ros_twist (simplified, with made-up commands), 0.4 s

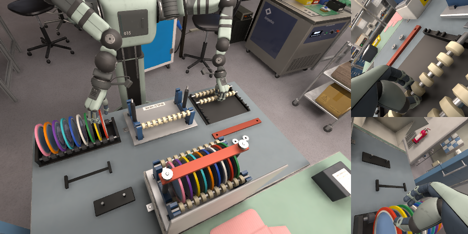R 549 -256 176, 0 1 -100, 64 -77 -1, 32, tips 13 16 105, 20 61 105, 6 62 106, -8 34 55. L 495 348 22, 0 -1 -100, -100 0 0, 14, tips 13 -27 104, 20 -53 105, 6 -53 106, -8 -34 49. Base. Camera 1041 -228 734, -55 32 -77, 41 91 9

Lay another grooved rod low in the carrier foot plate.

right_twist: {linear: {x: 0.000, y: 0.000, z: 0.000}, angular: {x: 0.00, y: 0.00, z: 0.00}}
right_gripper: {position: 0.033}
right_thumb: {thumb_x: 0.000, thumb_y: 0.000, thumb_z: 0.000}
right_index: {index_x: 0.000, index_y: 0.000, index_z: 0.000}
right_middle: {middle_x: 0.000, middle_y: 0.000, middle_z: 0.000}
right_ring: {ring_x: 0.000, ring_y: 0.000, ring_z: 0.000}
left_twist: {linear: {x: -0.003, y: -0.018, z: 0.088}, angular: {x: 0.00, y: 0.00, z: 0.00}}
left_gripper: {position: 0.000}
left_thumb: {thumb_x: 0.000, thumb_y: -0.002, thumb_z: -0.002}
left_index: {index_x: 0.000, index_y: 0.000, index_z: 0.000}
left_middle: {middle_x: -0.001, middle_y: 0.000, middle_z: -0.002}
left_ring: {ring_x: 0.000, ring_y: -0.002, ring_z: -0.002}
cmd_vel: {linear: {x: 0.000, y: 0.000}, angular: {z: 0.000}}
